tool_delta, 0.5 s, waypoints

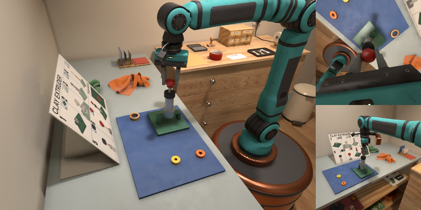R 49 367 667, 0 100 0, -98 0 20, 38. Camera 578, 0 58 82, 100 -1 0

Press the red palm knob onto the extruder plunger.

R500500499500500500532
